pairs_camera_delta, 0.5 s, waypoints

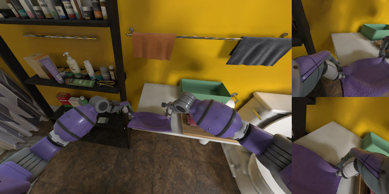R 138 118 600, -13 81 58, 15 -56 81, 0, tips 17 40 125, 25 53 126, 4 47 125, -10 43 56. L -85 114 611, 53 74 41, -15 56 -81, 0, tips 16 -40 126, 26 -50 126, 7 -48 126, -10 -43 56. Base. Head 9 45. Camera 535, 0 -71 -70

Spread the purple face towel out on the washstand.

R: position x=+4 y=-2 z=+2 grip=+36 thumb thumb_x=-2 thumb_y=-19 thumb_z=-1 index index_x=-2 index_y=+19 index_z=-1 middle middle_x=+2 middle_y=+26 middle_z=+0 ring ring_x=+0 ring_y=-3 ring_z=+10 | L: position x=-4 y=-3 z=+3 grip=+36 thumb thumb_x=-1 thumb_y=+19 thumb_z=-1 index index_x=-2 index_y=-22 index_z=-1 middle middle_x=-2 middle_y=-24 middle_z=-1 ring ring_x=+0 ring_y=+3 ring_z=+9 | base forward=+0 left=+0 turn_left=+0.0 | head pan=+0.1 tilt=+0.0
